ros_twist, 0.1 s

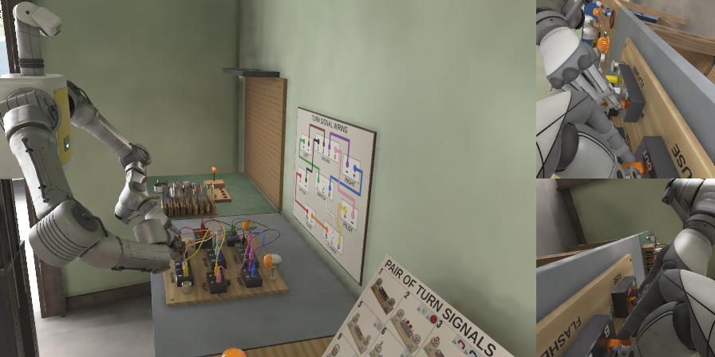R 446 -144 56, 64 22 -73, -24 97 8, 0, tips 17 39 134, 18 60 135, 7 49 67, -11 46 60. L 445 -36 57, 67 4 -74, -12 99 -6, 0, tips 17 -38 134, 17 -60 135, 7 -49 68, -11 -47 60. Base. Camera 347 -1417 680, 28 92 -27, 96 -28 3

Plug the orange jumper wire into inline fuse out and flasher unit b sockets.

right_twist: {linear: {x: 0.001, y: 0.000, z: 0.010}, angular: {x: 0.00, y: 0.00, z: 0.00}}
right_gripper: {position: 0.000}
right_thumb: {thumb_x: -0.015, thumb_y: -0.090, thumb_z: 0.051}
right_index: {index_x: -0.019, index_y: 0.085, index_z: 0.055}
right_middle: {middle_x: 0.000, middle_y: 0.000, middle_z: 0.000}
right_ring: {ring_x: 0.000, ring_y: 0.000, ring_z: 0.000}
left_twist: {linear: {x: 0.001, y: 0.000, z: 0.008}, angular: {x: 0.00, y: 0.00, z: 0.00}}
left_gripper: {position: 0.000}
left_thumb: {thumb_x: -0.010, thumb_y: 0.090, thumb_z: 0.055}
left_index: {index_x: -0.021, index_y: -0.089, index_z: 0.065}
left_middle: {middle_x: 0.000, middle_y: 0.000, middle_z: 0.000}
left_ring: {ring_x: 0.000, ring_y: 0.000, ring_z: 0.000}
cmd_vel: {linear: {x: 0.000, y: 0.000}, angular: {z: 0.00}}
